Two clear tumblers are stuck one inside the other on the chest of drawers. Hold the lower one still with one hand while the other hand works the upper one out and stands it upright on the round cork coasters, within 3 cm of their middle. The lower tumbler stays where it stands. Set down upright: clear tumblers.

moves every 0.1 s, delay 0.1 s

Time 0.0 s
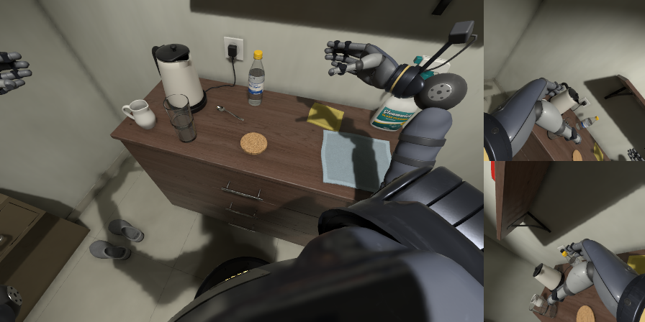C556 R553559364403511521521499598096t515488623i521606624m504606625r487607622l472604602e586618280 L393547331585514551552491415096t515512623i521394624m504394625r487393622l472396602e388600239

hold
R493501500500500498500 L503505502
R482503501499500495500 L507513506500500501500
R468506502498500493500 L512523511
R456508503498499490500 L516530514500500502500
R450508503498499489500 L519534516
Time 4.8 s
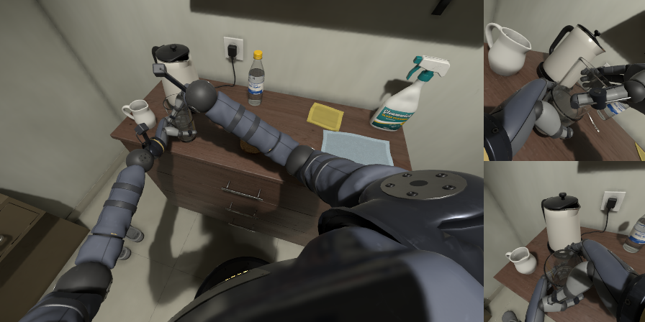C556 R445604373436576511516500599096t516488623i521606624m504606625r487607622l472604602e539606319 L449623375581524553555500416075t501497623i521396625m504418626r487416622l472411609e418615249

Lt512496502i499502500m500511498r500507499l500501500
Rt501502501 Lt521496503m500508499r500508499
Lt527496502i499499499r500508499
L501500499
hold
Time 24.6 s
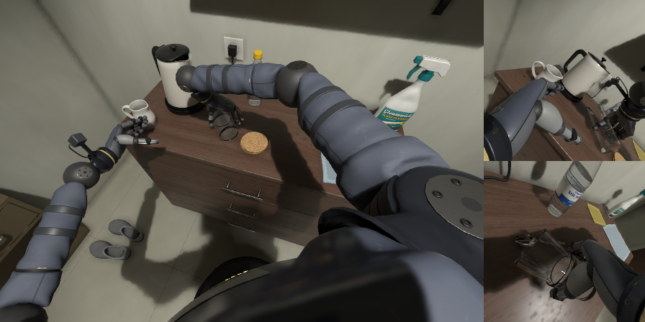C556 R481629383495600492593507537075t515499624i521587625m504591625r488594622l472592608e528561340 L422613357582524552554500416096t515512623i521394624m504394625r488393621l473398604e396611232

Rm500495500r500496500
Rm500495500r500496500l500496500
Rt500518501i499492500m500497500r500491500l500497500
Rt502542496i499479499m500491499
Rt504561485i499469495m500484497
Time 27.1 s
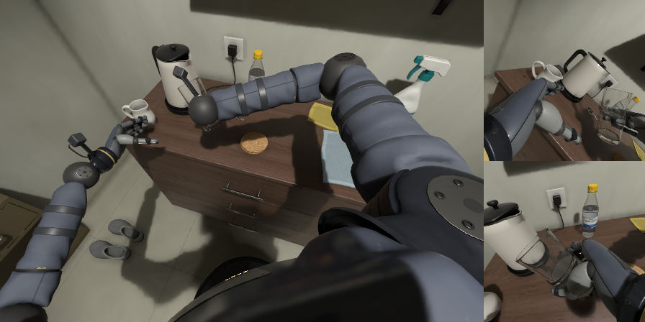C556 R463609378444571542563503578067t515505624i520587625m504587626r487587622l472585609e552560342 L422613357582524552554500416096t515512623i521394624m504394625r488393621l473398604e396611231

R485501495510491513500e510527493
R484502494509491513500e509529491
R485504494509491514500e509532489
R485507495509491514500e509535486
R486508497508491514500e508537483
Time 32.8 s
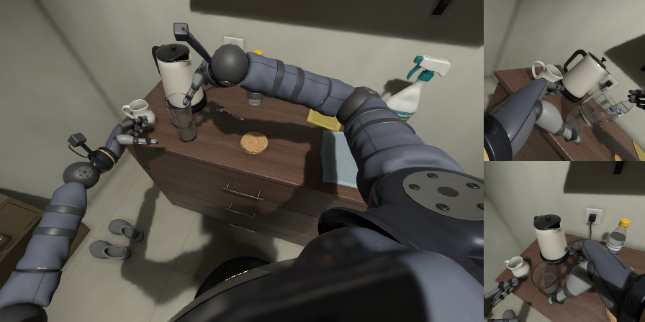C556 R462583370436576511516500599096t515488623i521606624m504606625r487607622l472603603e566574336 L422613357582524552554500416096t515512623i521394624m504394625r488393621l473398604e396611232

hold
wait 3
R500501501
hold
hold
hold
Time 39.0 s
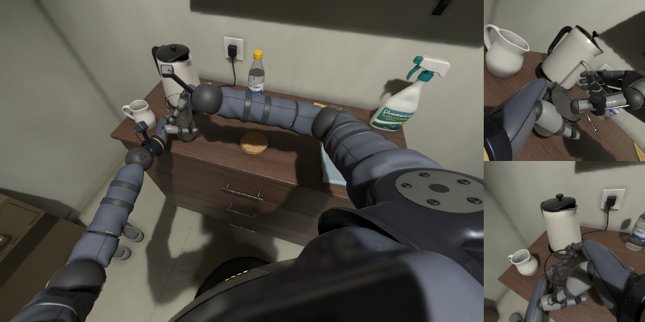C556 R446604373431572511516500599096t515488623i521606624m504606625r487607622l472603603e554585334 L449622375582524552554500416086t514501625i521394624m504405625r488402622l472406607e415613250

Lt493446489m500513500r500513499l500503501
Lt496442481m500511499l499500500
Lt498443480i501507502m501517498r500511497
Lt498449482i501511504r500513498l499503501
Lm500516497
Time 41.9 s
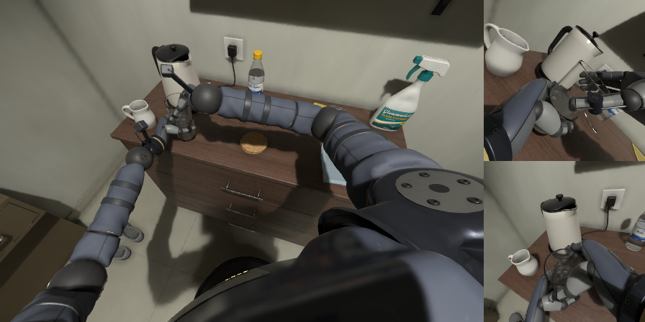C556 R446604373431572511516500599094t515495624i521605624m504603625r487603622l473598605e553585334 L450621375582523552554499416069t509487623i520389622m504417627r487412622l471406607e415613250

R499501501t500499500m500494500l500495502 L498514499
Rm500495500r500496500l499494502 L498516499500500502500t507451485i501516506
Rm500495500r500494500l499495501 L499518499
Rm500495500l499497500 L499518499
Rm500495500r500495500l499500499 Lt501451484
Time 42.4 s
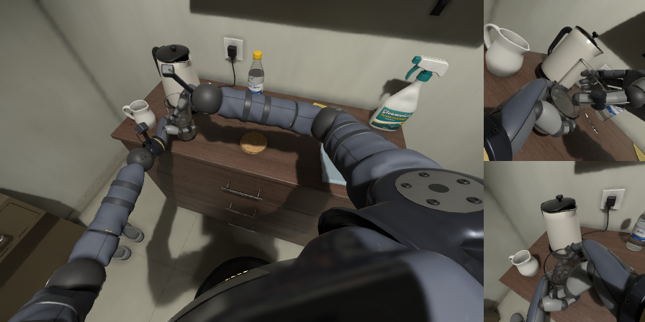C555 R445603374430571511516500599088t515497624i521605624m504595625r487597622l473586610e553586335 L449622376582523553554501416068t515487624i522391623m504417627r488413622l471407608e414613252

Rm500495500r500495500l499502498 Lt498451484
Rm500495500r500495500l499503498 Lt496451483
Rt500511501i500494502m500497500r500501500l499510497
Rt501536499i499482504m500491499
Rt503557490i499470504m500485498
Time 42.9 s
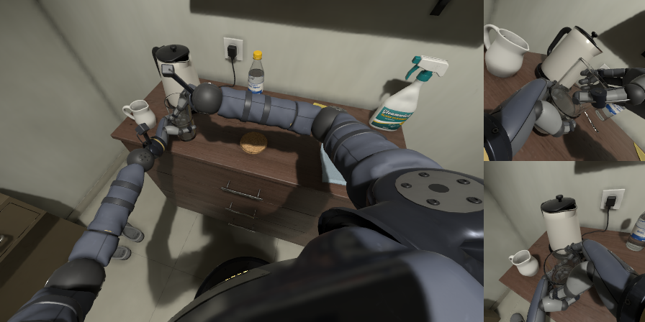C555 R445603374430571511516500599084t515498625i521605625m504590625r487589621l472587609e553586335 L449622376582523553554502416067t515487624i522392623m504417627r488413622l471408608e414613252

Rt504558485i499467503m501482498
R498499501502501499500t505558481i500470501m501478496r500499500l500499500 L499517499
R498496500506501498500r500497500l500498501 L499518499496500499500
R497494498508500497500i500473501m500478496e496496502 L499518499495500499500
R497493497510501497500i501475501e496497502 L499518499494500499500
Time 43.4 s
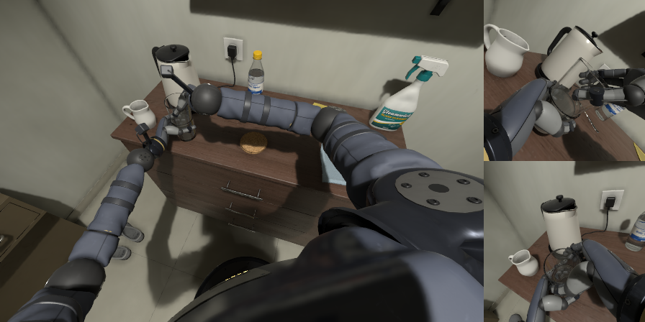C555 R445603374431572513516498599070t516506625i520593627m504589625r487591622l472592608e553586335 L449622376582523553554501416067t514487623i523392623m505417627r488413622l471407608e414613251

R497492498509501498500 L499519499494500499500
R498492499506500499500 L499519499494500499500
R499493501504500499500 Lt503452484
Lt502452484
Lt500452484
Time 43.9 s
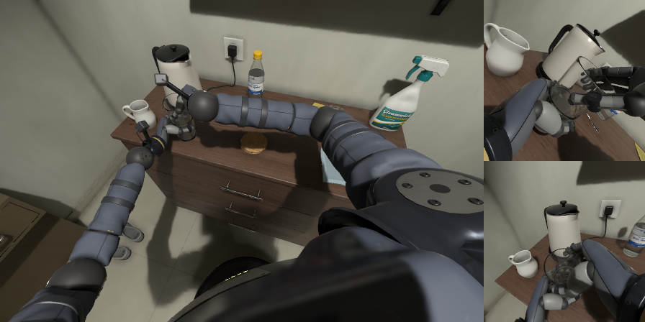C555 R445603372434573519516489598070t515507625i520593627m504590625r487590622l472592608e552585335 L449622376582525552554499416067t514486623i523392623m505417627r488412622l471407608e415613251

Lt498451483
Lt497451483
R499493505497501499500 L499518499497500499500t495451483
R498492509489501497500 L499519499500500500500e496499499
R497492513484500497500 L499519499501500500500
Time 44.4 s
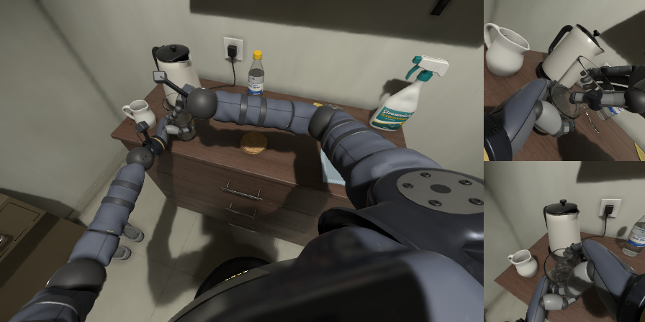C555 R445602373435574516517493598070t514507625i520593627m504590625r487590622l472592608e551585335 L449622376582524553554500416067t514486623i523392623m504417627r488412622l471407608e415613251

R498493514483500496500 L499519499500500500500
R499495510488500497500t507557482i500477501m500477496 L499519499499500501500
R500496506 Lt502453485
Lt500453484
R500497503 Lt498452484
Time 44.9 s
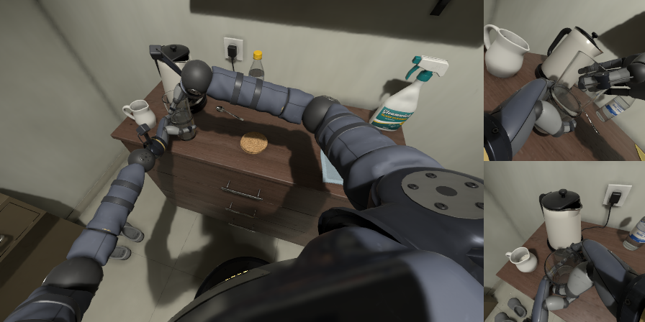C555 R444601376438578501516512598070t512507625i521593627m504590625r487590622l472592608e547580338 L449623377581523554555503416067t517486624i523391623m504417627r487413621l471408608e413612252

Rt509557482m500476496 Lt494452484
Lt492451483l499501500
R501497502 Lt489451482
R502496499504500500500 L500518497497501499500
R502494495512500502500t510557482 L500518496495500499500t500454485
R503493492517500503500e511504498 L500518496494500500500t499453484
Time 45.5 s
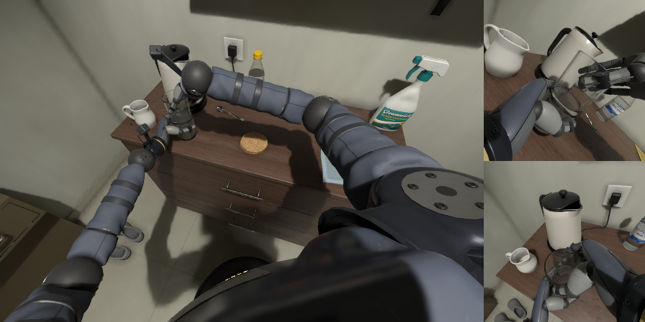C556 R444601376438578502516510598070t513507625i520593627m504590625r487590622l472592608e548580337 L449622377582522553554503416067t515486623i523391623m504417627r487413621l470408608e413612252

R503493491518500504500e511505497 L500518496493501499500t498453484l499501500
R502494493513500502500 L500518495493501498500t495453483
R502490497 Lt495452483
R501489503496500499500 L501518496498500500500t494452483
R500489508488500497500t506557482i500472501m501480497 L500519496500500501500
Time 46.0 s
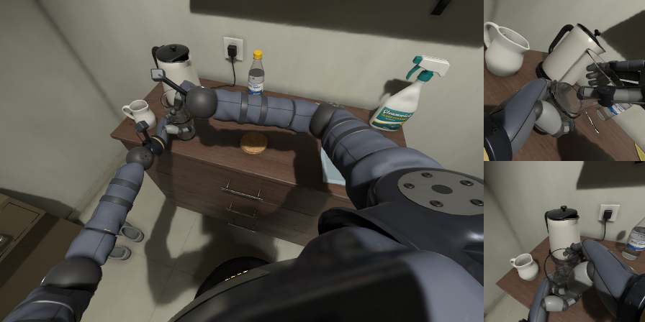C556 R445599372434572520517488598070t514507625i520593627m504590625r487590622l472592608e552583335 L449622376582524552554499416066t514486623i523391623m505417627r488412621l469408607e413612251

R499501507487500496500 L500519497500500500500e495499498
L500519498e496500498
Lt503454485
Lt502454485
Lt500454485l499501500
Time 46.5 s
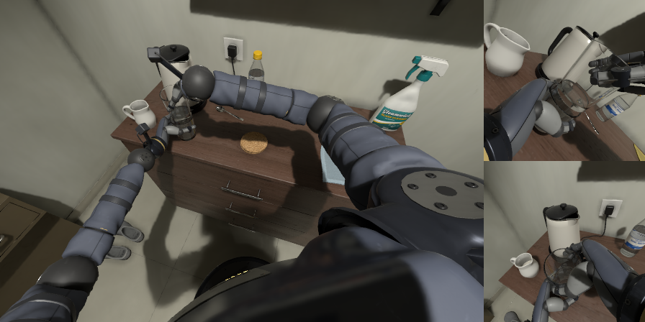C555 R445596374436576511516500599070t514506625i521593627m505590625r487590622l472592608e549580338 L449622377582522553555501416067t515485623i523390623m504417627r487412621l469408608e411611253

R499500503 Lt497453484
R499496502 Lt495453484l499500499
R506492501 L500517497497500500500t493452483
R515490499 L500516497
R529491498e528492500 L500514498
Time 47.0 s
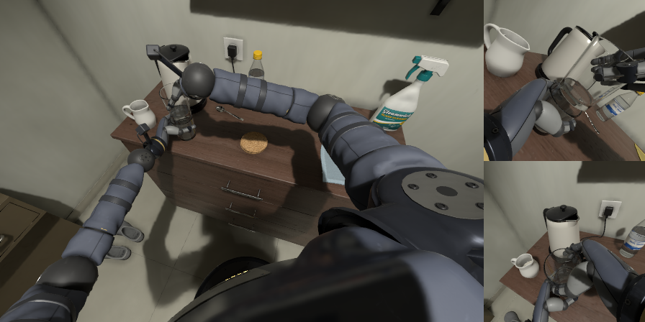C555 R446594374436576511516500599070t514506625i521593627m505590625r487590622l472592608e550579338 L449623377581523553554502416067t516485623i523390623m504417627r487412621l468409607e411611252

R539493495e539492497 L500512497
R545497494e545495492 L500510497
R546502493499501500500e547496488 L500508498
R546505492e548494485 L500506498
R546508492500501500500e548491482 L500504497
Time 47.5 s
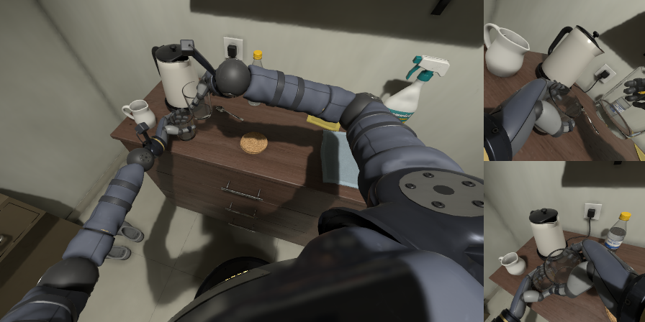C556 R466591370436576511517500599070t514506625i521593627m505590625r487590622l472592608e571576334 L449622376581523553554501416067t513485623i522390623m504417627r487412621l468408606e412611251

R545512492t508558482m499480497 L500504498
R544514492 L499503498
R543518492500501499500
R541522492
R536525493 Lt508454486
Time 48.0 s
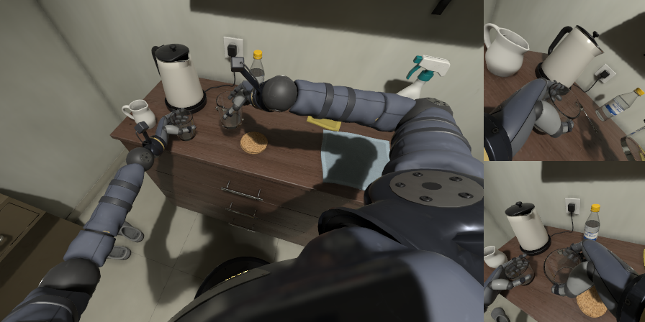C556 R491598365436576513519500598070t514506625i520593627m504590625r487590622l472592608e596571321 L449622376582523553554500416067t511485623i521390623m503416627r487411621l468407606e412612251

R531527494499501500500
R524528496 Lt508455486
R517527496 Lt505454485l500501500
R511524498 Lt502454485
R506520499 Lt500454485l499500499
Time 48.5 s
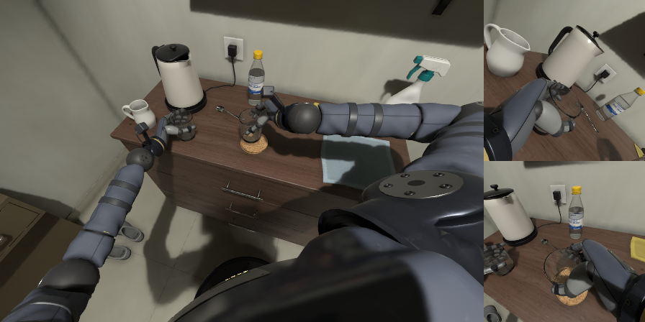C556 R506612362436576513520501598070t514506625i520593627m504590625r487590622l472592608e609564310 L449622375581523553554501416067t515485623i522390623m504417627r487412621l468408606e412612250

R503514499
R501509499
R500506500
hold
hold
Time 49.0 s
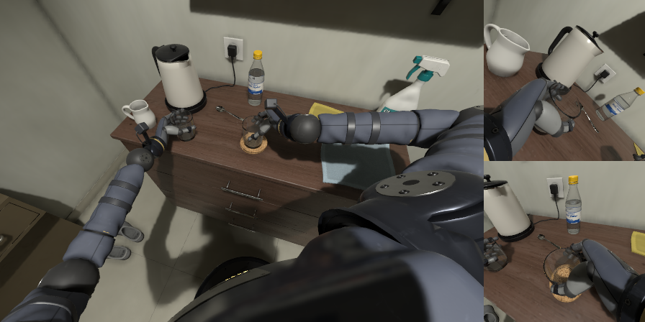C556 R508618362436576513520500598070t517506625i520593627m504589625r487590622l472592608e609565310 L449622376581523553554501416067t513485623i522390623m503416627r487412621l467408605e412612251

R499505500t503553486i500474501m500483498 Lt505459488i500513504m500511498r501512499
Rt501525498i500489502m500492500 Lt502481497i500506502m500505499r500505500
Rt500499500i500501500m500501500 Lt500501500i500499500m500499500r500499500l500499500
Rt500498500i500501500m500502500r500502500l500502499 Lt499502500i500497499m500498500r500498500l500498500
Rt500498500i500501500m500503500r500504500l500503499 Lt499502500i500497499m500497500r500497500l500496499
Rt500498500i500502500m500504500r500505500l500504498 Lt499502500i500498499m500496500r500496500l500496499
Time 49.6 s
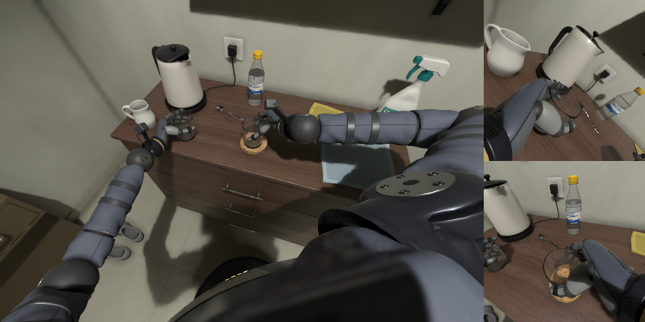C556 R508619362436576513520500598076t517503625i520596627m504591625r487590622l472592608e609565310 L449622375581524553554501416072t514488623i522388621m504415627r487410621l467407605e412612250

Rt499490499i500505499m500509500r500509500l500508496 Lt500513500i500502501m500489499r500491500l502493499
Rt499480496i501506498m500514500r500511500l500508496 Lt501524499i499506503m500483498r500486500l504492498
Rt498481496i501507498 Lt501524497i499508503m500483498r501488500l504494498
Rt499492498i501507498r500507500l499507497 Lt501513499i499508503l503496498
Rt499502501i501507498l499507496 Lt501502500i499506503r501497500
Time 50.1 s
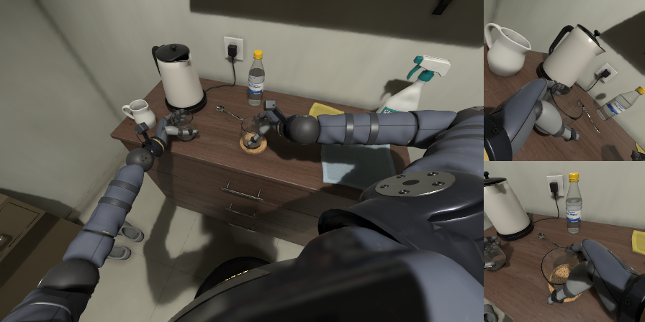C556 R508620362437576513520501598096t516485622i521602625m504605626r487603622l473597606e609566310 L449623375581524553554500416096t514511623i521391623m504398626r487396622l470396603e412612250

Rt500505502i500502499 Li500504502r500499500l501499500
Ri500499501 Li500503501
R503497499 L497499498
R506493499 L493497495
R510487498 L485495490t500499500i500499499
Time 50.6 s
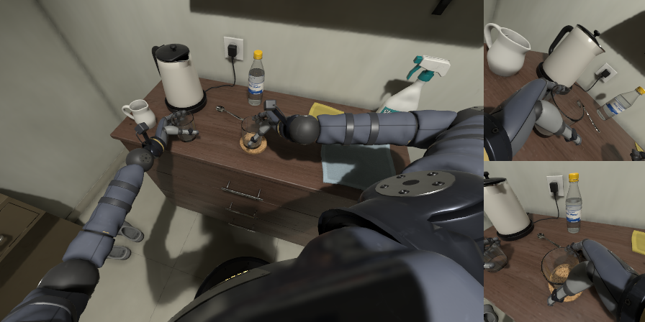C556 R508619362437576513520501598096t515487623i521605624m504606625r487607622l473601604e609565309 L449622375582524553554500416096t515513623i521398625m503393625r487393622l472395602e412612250

R513480497 L479493486i500497499
R516472496 L472489482
R519465496 L467486478i500497499
R519462496 L465483476i500499500
R517461496 L465482477
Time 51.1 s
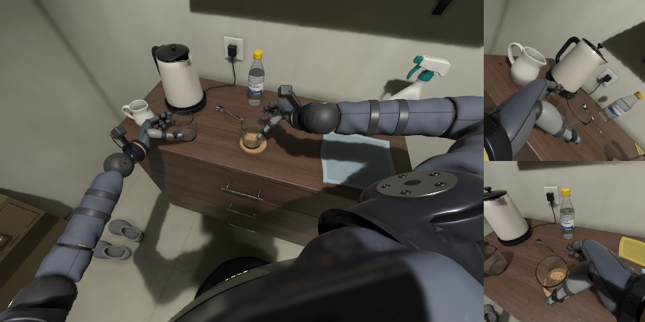C556 R516607360437576513520500598096t515487623i521606624m504606625r487607622l473601604e616552303 L436618367581524553555500416096t515512623i521395624m503393625r487393622l472395602e403611241

R514468497 L472485481e477490482
R509477498 L480490487
R504488499 L490494493
R502496500 L496498498
hold
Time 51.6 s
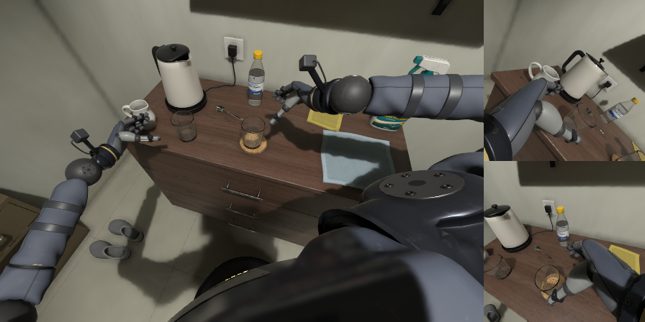C556 R522592359437576513520500598096t515487623i521606624m504606625r487607622l473601604e620540295 L423611358581524553554500416096t515512623i521394624m503393625r487393622l472395602e393607233

hold
hold
hold
hold
hold
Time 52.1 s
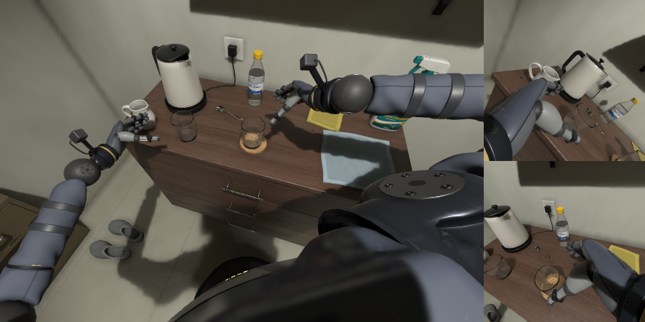C556 R523592359437576513520500598096t515487623i521606624m504606625r487607622l473601604e620539295 L423611358581524553554500416096t515512623i521394624m503393625r487393622l472395602e393607233

hold
hold
hold
hold
hold
